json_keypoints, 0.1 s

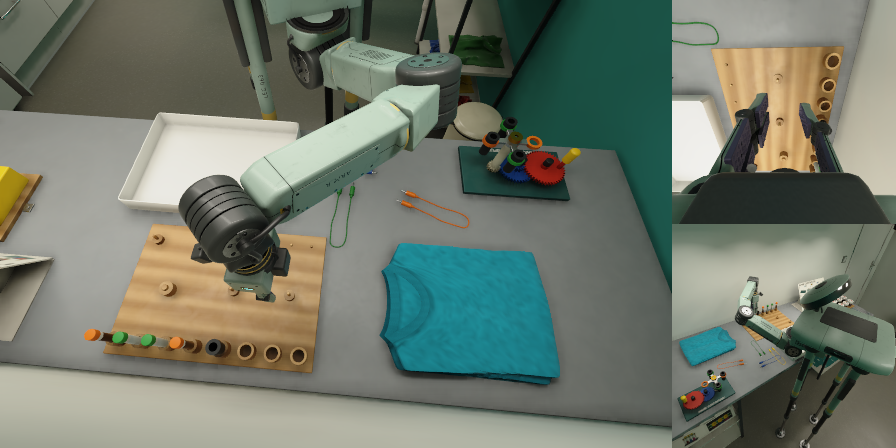R 699 -241 191, -1 1 -100, 91 -42 -1, 40. Base. Camera 875 -183 720, -42 14 -90, 33 95 0
{"arm": {"points": [699.9, -242.6, 310.6, 672.1, -228.7, 190.9, 726.2, -254.1, 190.3]}, "base": [0.0, 0.0, 0.000]}

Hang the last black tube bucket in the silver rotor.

{"arm": {"points": [721.5, -307.2, 309.1, 695.0, -294.0, 189.0, 749.1, -319.4, 189.1]}, "base": [0.0, 0.1, 0.000]}
